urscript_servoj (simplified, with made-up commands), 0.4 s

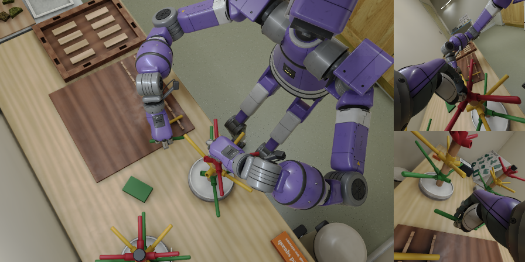R joints 71 45 -46 101 78 -70 -21, 509 -128 96, -1 2 -100, 47 88 2, 5, tips 15 37 124, 23 57 125, 7 57 125, -11 43 56. L joints 93 39 -48 97 107 -83 -34, 469 66 261, -3 -17 -99, 0 99 -17, 23, tips 15 -27 124, 24 -64 125, 6 -66 125, -10 -42 57. Torso joints 459. Base. Camera 817 237 1266, -32 -25 -92, -72 69 6
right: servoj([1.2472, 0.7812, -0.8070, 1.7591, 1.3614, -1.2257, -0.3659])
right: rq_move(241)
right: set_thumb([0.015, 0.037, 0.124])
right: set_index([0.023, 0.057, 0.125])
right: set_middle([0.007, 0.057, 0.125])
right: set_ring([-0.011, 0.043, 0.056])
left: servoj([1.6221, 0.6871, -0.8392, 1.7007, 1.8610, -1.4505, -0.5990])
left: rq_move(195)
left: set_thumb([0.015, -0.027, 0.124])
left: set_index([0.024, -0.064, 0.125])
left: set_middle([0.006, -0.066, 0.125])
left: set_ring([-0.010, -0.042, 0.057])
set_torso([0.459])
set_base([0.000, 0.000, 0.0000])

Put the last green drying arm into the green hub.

right: servoj([1.2946, 0.5873, -0.8539, 1.7460, 1.0859, -1.1330, -0.1402])
right: rq_move(255)
right: set_thumb([0.018, 0.062, 0.112])
right: set_index([0.021, 0.044, 0.120])
right: set_middle([0.005, 0.044, 0.118])
left: servoj([1.6129, 0.6882, -0.8417, 1.7009, 1.8583, -1.4468, -0.6043])
left: rq_move(235)
left: set_thumb([0.018, -0.055, 0.114])
left: set_index([0.022, -0.051, 0.121])
left: set_middle([0.006, -0.053, 0.120])
left: set_ring([-0.011, -0.043, 0.056])
set_base([0.000, 0.000, -0.0001])
